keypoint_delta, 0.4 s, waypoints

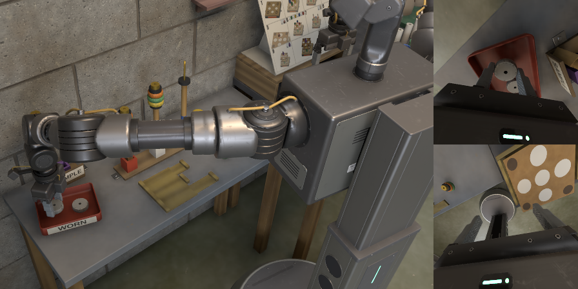R 399 805 1267, 0 100 0, 87 0 49, 110. L -398 1086 896, 0 100 0, 15 0 99, 46. Base. Camera 1850, 4 68 74, 100 -6 0

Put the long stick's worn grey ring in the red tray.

R500500500501500500501500500 L500523500499501493501501508 B500500500
